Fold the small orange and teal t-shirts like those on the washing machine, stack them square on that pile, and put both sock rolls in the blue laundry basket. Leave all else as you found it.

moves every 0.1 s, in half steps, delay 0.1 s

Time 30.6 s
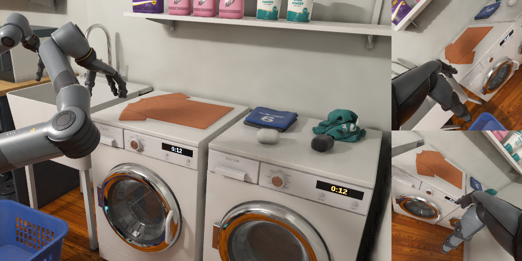C521 R428577524500600500568500574096t517487622i529606624m506607625r482607621e435570428 L362578590499600499433499426096t517513622i529394623m506393625r482393621e269578571

hold
B504500495
B514500483
B528499466
R510506503 L510504503 B541498450
R512506501 B551497439
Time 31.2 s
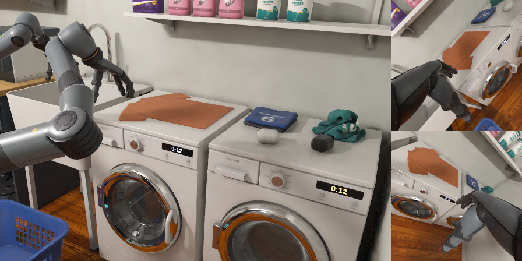C521 R437576522501600501572499569096t517487622i529606624m506607625r482607621e438570426 L377577592500600499428500431096t517513622i529394623m506393625r482393621e279578577

B556497434
B558496432
L500498498 B556497434
B551497441
B541498454
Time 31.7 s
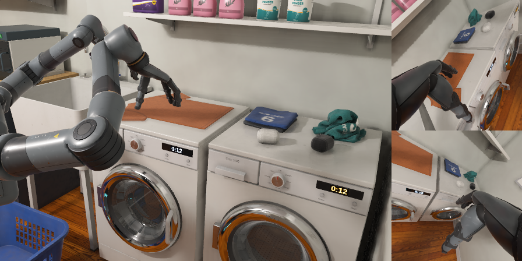C521 R476577508500600500587500549096t517487622i529606623m506607625r482607621e451570414 L435578591499600499413499450096t517513622i529394623m506393625r482393621e334578600

B530499467
R492496499 L492496499 B515499484
R490496503 L488496501 B507500500
B510500515
R498498502 B520500528
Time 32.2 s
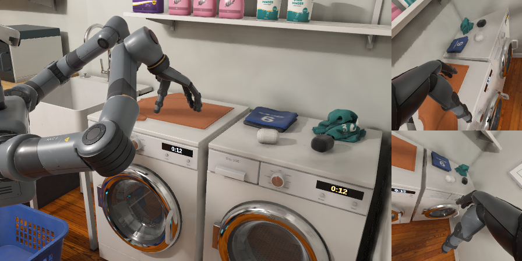C521 R488576504501600501590499543096t517487622i529606623m506607625r482607621e459570412 L452577589499600500410499457096t517513622i529394623m506393625r482393621e359578607

R509504505 L507506507 B530501540
R509506507 B540502552
L501502506 B547502562
B553503568
B557504574
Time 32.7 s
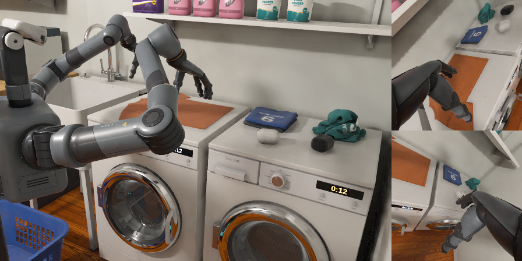C521 R500576542500600501580499560096t517487622i529606623m506607625r482607621e489570446 L448578619499600499420499440096t517513622i529394623m506393625r482393621e352578618

L500502502 B559504576
R500500504 B559504575
B559504574
B554504569
B548503561
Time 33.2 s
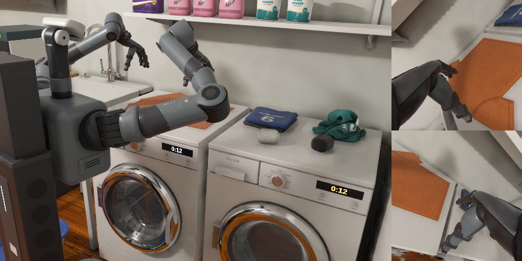C521 R503577599500600500561500580096t517487622i529606623m506607625r482607621e519570503 L431578658499600499440499420096t517513622i529394623m506393625r482393621e340578630

B541503551
L500498496 B532502539
R499498494 B522501526
B512501513
R501498492 L503496494
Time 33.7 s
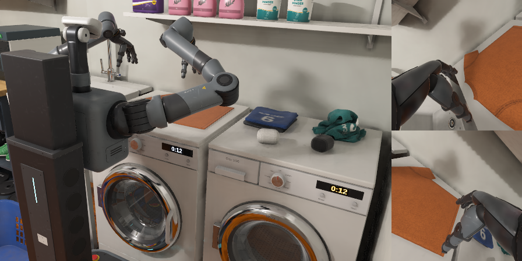C521 R498577626500600500549500587096t517487622i529606623m506607625r482607621e527570532 L420578675500600499451499413096t517513622i529394623m506393625r482393621e333578634

hold
hold
hold
hold
hold
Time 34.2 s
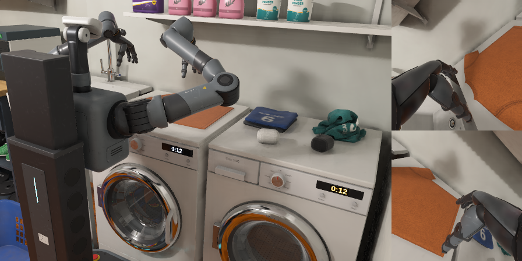C521 R498577625500600500549500587096t517487622i529606623m506607625r482607621e527570533 L420578674500600499451499413096t517513622i529394623m506393625r482393621e333578635

hold
B500500500
hold
Re502496498 L500502500e498496498
R500502500e502492496 Le494492499
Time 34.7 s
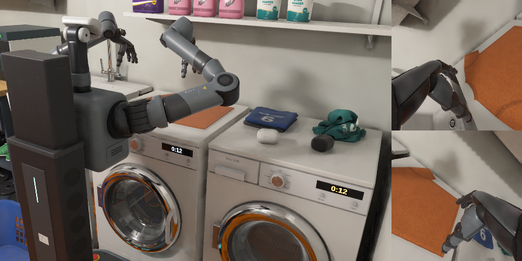C521 R498577625500600500549500587096t517487622i529606623m506607625r482607621e527570533 L420578674500600499451499413096t517513622i529394623m506393625r482393621e333578635

Re503490494 Le494490497
Re503488494 Le492488497
Re503486494 Le490484497
Re505482493 Le489480495
Re505480491 L500502500e487480495
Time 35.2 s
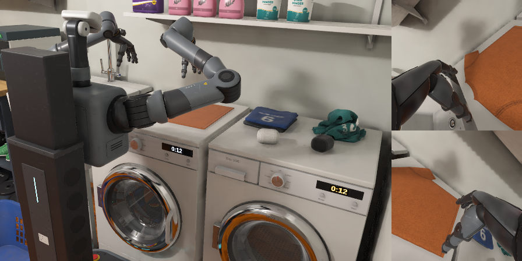C521 R498577625500600500549500587096t517487622i529606623m506607625r482607621e528566531 L420578674500600499451499413096t517513622i529394623m506393625r482393621e331574634

Re505478489 Le487476495
Re505478489 Le487474493
Re505478491 Le487474495
Re505474489 Le487472495
Re505472489 Le487470493
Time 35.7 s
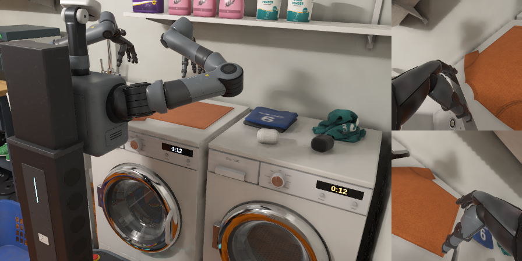C521 R498577625500600500549500587096t517487622i529606623m506607625r482607621e529561529 L420578674500600499451499413096t517513622i529394623m506393625r482393621e328569632

Re505474489 L500502500e487470493
Re503474492 Le489472495
Re503476492 Le489472495
Re503478494 L500500500e491474495
Re503478494 Le492474497
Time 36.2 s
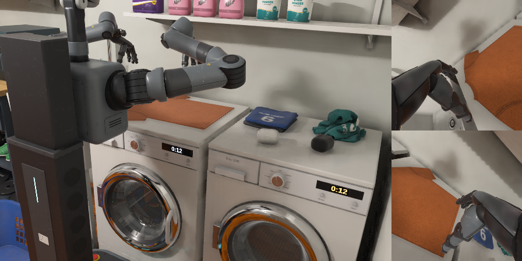C521 R498577625500600500549500587096t517487622i529606623m506607625r482607621e530554527 L420578674500600499451499413096t517513622i529394623m506393625r482393621e325561631

Re503474494 Le491470495
Re503472492 Le491468495
R500500498e503474494 Le494470497
Re503474494 L500500500e494470497
Re501472494 L500498500e492466497
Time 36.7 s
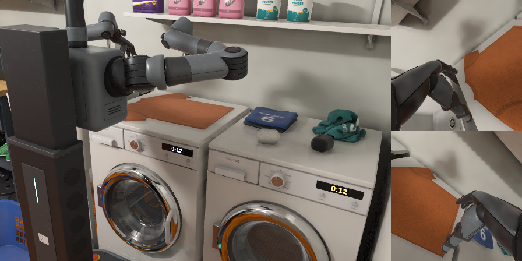C521 R498577625500600500549500587096t517487622i529606623m506607625r482607621e531547525 L420578674500600499451499413096t517513622i529394623m506393625r482393621e322553630

Re502474496 Le494472497
Re502482498 Le498480496
hold
R500498500e500488498 L500500500e498488500
Re500486498 Le500488500
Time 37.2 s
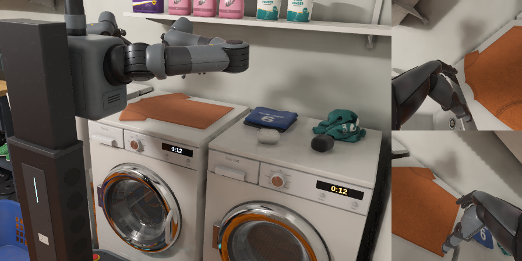C521 R498577625500600500549500587096t517487622i529606623m506607625r482607621e532541524 L420578674500600499451499413096t517513622i529394623m506393625r482393621e321546629

R500496500
Re500498500 Le500496500
hold
hold
hold
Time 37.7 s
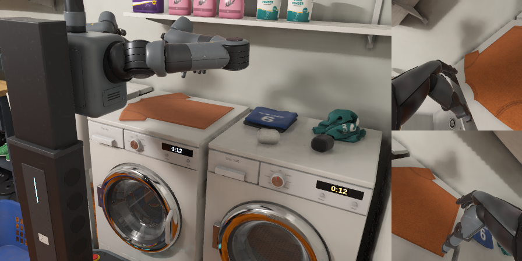C521 R498577625500600500549500587096t517487622i529606623m506607625r482607621e532540524 L420578674500600499451499413096t517513622i529394623m506393625r482393621e321545629

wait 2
R500500500e500498500 Le500498500
Re500492500 L500500500e498492500
Re500488500 Le498486500
Re502486498 Le498484498
Re502484498 Le498482498
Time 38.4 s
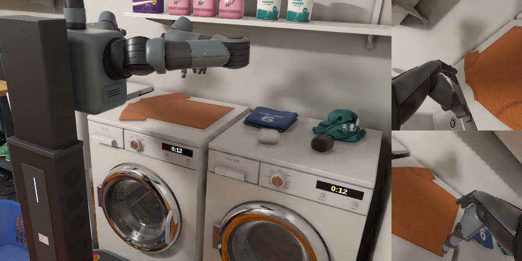C521 R498577625500600500549500587096t517487622i529606623m506607625r482607621e532538524 L420578674500600499451499413096t517513622i529394623m506393625r482393621e320542628

Re502480498 Le500478500
Re500478498 Le500474498
Re500478498 L500502500e500474498
Re502476496 Le500476498
Re500478498 Le500478498
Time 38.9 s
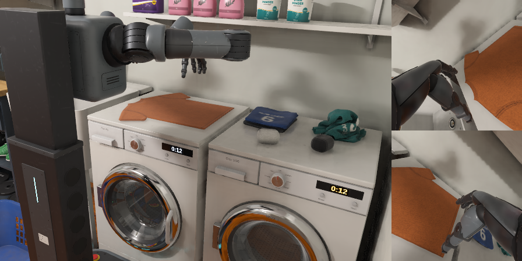C521 R498577625500600500549500587096t517487622i529606623m506607625r482607621e532532524 L420578674500600499451499413096t517513622i529394623m506393625r482393621e320536628

Re500480498 L500498500e498478498
Re500482498 Le500480498
hold
R500498500e500490498 L500498500e500488500
Re500492500 Le500492500
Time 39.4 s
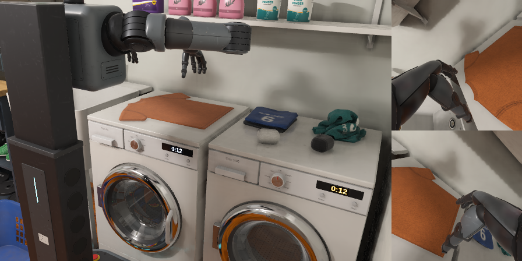C521 R498577625500600500549500587096t517487622i529606623m506607625r482607621e532528524 L420578674500600499451499413096t517513622i529394623m506393625r482393621e320532628

R500496500
hold
hold
R502498496t500501500i500499500m500499500r500499500 L501500490t500499500i500501500m500501500r500501500
R505500491t500504501i500498501r500496500 L504500476t500496501i500502501r500504500
R507504489t500516504i499491503m500494501 L505502463t500484504i499509503m500506501
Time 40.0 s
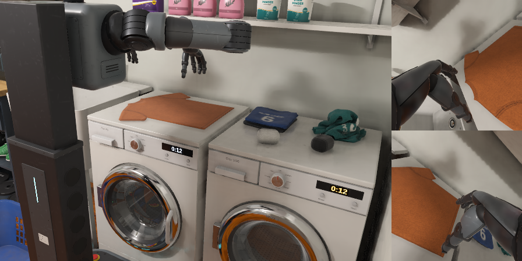C521 R498577625500600500549500587096t517488622i529606624m506607625r482607621e532527523 L420578674500600499451499413096t517512622i529394624m506393625r482393621e320531627

R509506487t500504501i500495501m500497500r500498500 L506504457t500496501i500505501m500503500r500502500
R511508485m500496500r500497500 L508508455m500504500r500503500
R511512485t500501500i500501500m500501500r500495500 L508514455t500499500i500499500m500499500r500505500
R509516487t500515501i500494501m500497500 L506516459t500484501i500506501m500503500r500505500
R509520487t500504500i500496500m500496500r500497500 L506518459t500496500i500504500m500504500
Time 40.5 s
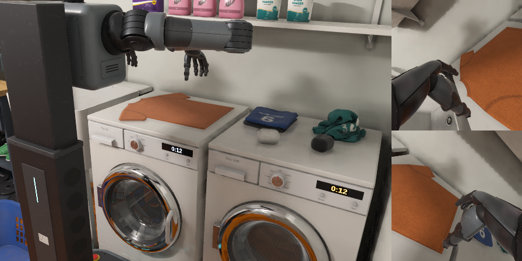C521 R501579621500600500549500587090t517495624i528600625m506602625r483601621e532526519 L422580663500600499451499413090t517505624i528400625m506398625r483399621e319533627

R509522487i500498499r500496500 L506522459i500502499r500504500
R509524487t500497499i500500499m500496500r500495500 L506524461t500503499i500500499m500504500r500505500
R509528489i500498499m500496499r500495500 L507526463t500500499i500502499m500504500r500505500
R509530489500500502500t500503500i500496500m500495500r500495500 L507528463t500497500i500504500m500505500r500505500
R509532489t500503500i500496500m500495500r500496500 L505532465t500497500i500504500m500505500r500504500
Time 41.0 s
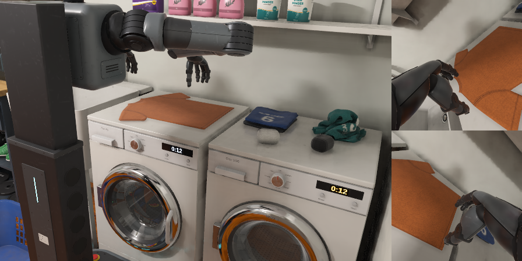C521 R503586618500600500549500587077t517501624i528594625m506596624r483593621e532528514 L424587651500600499451499413077t517499624i528406625m506404625r483407621e320539626

R509534487t500503499i500495500m500495500r500495500 L505534465t500496500i500505500m500505500r500505500
R507536489t500503500m500495500 L505534467m500505500
R507538489t500504500i500496500m500495500r500495500 L505536469t500497500i500504500m500505500r500505500
R507540489t500505500i500495500m500495500 L503540470t500496500i500505500m500505500
R509542491i500495500m500495500r500495500 L503542470i500505500m500505500r500505500e507524493
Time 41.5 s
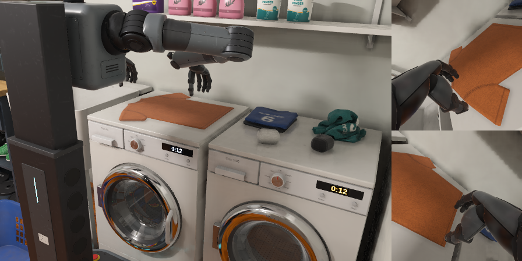C521 R505595615500600500549500587067t517505624i527588625m506589625r484587621e532531511 L425595643500600499451499413067t517494624i527412625m506411625r484413621e321545625

R507544491500498500500t500504500i500495500m500495500 L505542471502500500500t500496500i500505500m500505500r500504500e510524495
R507544489t500504500i500495500m500495500r500495500 L506544473t500496500i500505500m500505500r500505500
R507548489t500504500m500495500 L504546474m500505500
R505552491t500504500i500496500m500495500r500496500 L504550474t500496500i500504500m500505500r500503500
R505566493i500498500m500499500e494528505 L504566476t500496500m500503500r500502500
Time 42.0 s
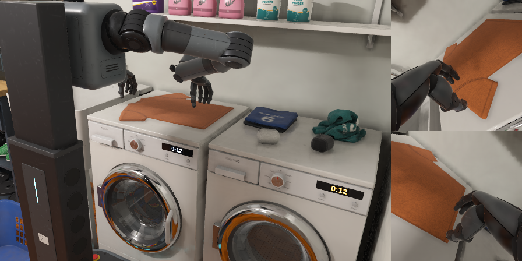C521 R508607612500600500548500588053t517512624i527580625m506581625r484581621e531536509 L426607635500600500452500413054t517489624i527419625m506419625r484420621e323553623

R505576493t500509499i500494499m500498499r500498500 L504576480i500502500r500502500
R505568493t500501500i500499500m500499500 L502570484t500488499i499507499m500504499
R504552496t500504500i500497500m500498500 L501554488t500499500i500501500m500501500
R502528496t500498500i500502500 L499530492
R500510498i500501500
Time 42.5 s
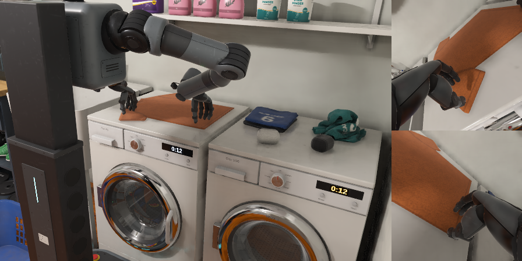C521 R509624611500600500548500588044t517517623i526576625m506578624r485578621e529544510 L427624630500600500451500413039t517480623i526426624m506424624r485422621e325562619

hold
hold
R500506500 L500506500
R500510500 L500512500
R500514500 L500514500
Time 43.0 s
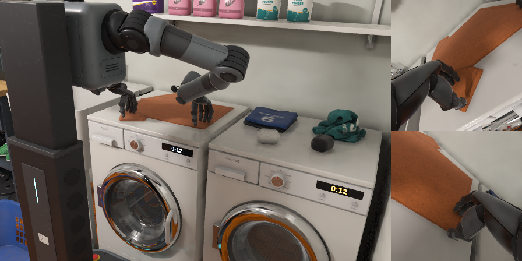C521 R509627610500600500548500588045t517516623i526577625m506577624r485578621e529545510 L427627629500600500451500413045t517484624i526423625m506423625r485422621e326563618

R500512500 L500512500
R500508500 L500508500
L500502500
hold
hold
R500502500 L500504500e503496506
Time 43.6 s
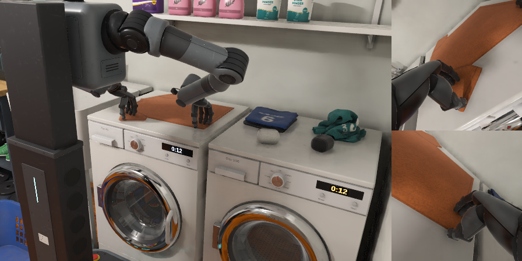C521 R509629610500600500548500588045t517516623i526577625m506577624r485578621e528547510 L427629629500600500451500413045t517484624i526423625m506423625r485422621e326564618

R500506500 L500506500
L500504500
L500502500
hold
Rm500501500 Lt499500500
Rt500502500i500498500m500499500r500498500 Lt499498500i500502500m500502500r500502500
Rt500505500r501494500 L500502500t500494499i500503499r501507500
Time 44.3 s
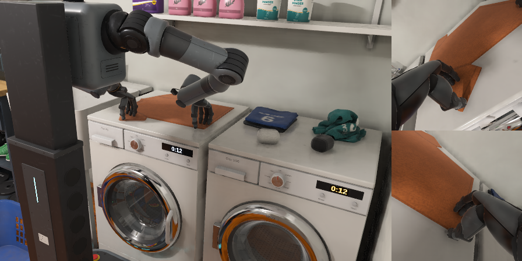C521 R509629611500600501548500588045t517516623i526577624m506577624r485578621e528547510 L427630629500600500451500413045t517484624i526423625m506423625r485422621e326564618

Rt500502500r500498500 Lt501487498i499507499m500504499
Rt500504500i500498500r500496500 L500502500t502478495i499512498m500507498r501506500
Rt501513498i499492499m500496500r500497500 L500502500t502478495i499513498m500508498r500504500
Rt500499500i500500501m500500501r500499500 Lt501488497i499508499m500506499r500504500
Rt500506499i500496500m500498500r500497500 Lt500500501i500503500m500504500r500505500
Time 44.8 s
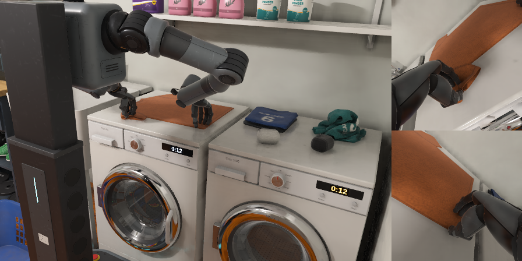C521 R509629611500600501548500588031t518525623i526572624m506574624r485572621e528547510 L427630629500600500451500413011t518461619i525437623m506431623r485431621e326564618

Rt500509498i500494499m500496499r500496500 Lt499506503i500499501r501506500
Rt500508499i500495499m500497500 Lt499507503m500502501
R500504500t500508499i500494499m500496500r500497500 Lt499506502i500498501m500500501r500502500
Rt500502500i500497500r500497500 Lt499507502i500496501m500498501r500497500
Rt500499500i500498500r500497500 Lt499510502i501493501m500495501r499493500
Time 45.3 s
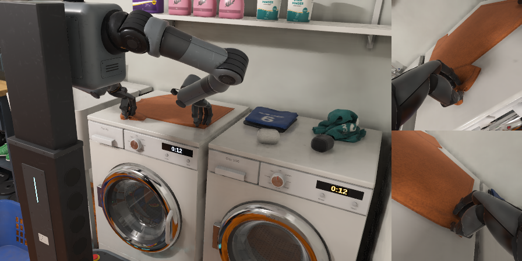C521 R509629611500600501548500588019t517533621i525567624m506570624r486568621e528547510 L427630629500600500451500413016t517467622i525436624m506434624r486437621e326564618

Rt500497501r500497500 Lt500510501i501493501r499492500
Rt500496501 Lt500509500
Ri500501501 Lt500507500
Rt500497501m500500501r500499500 Lm500499500
hold
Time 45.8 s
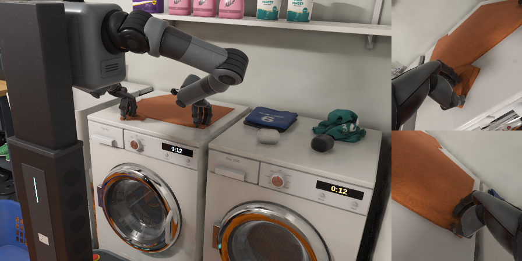C521 R509629611500600501548500588021t517530622i525567624m506569624r486564621e528547510 L427630629500600500451500413033t517479623i526429625m506429625r485428621e326564618

Rt500498501 Lt500498500i500501500m500501500r500505500
Rt499497500i500502500r500502500 Lt501490499i500505499m500503499r501507500
Rt499497500r500505500 Lt501482497i499509498m500505499
Rt500497500i500503500r499506500 Lt502480495i499510497m500506498
Rt500501500i500499500r500499500 Lt502481494i499510497m500507498r500503500
Rt500506500i500497500m500499500r500495500 Lt501491497i500506499m500505499r500503500
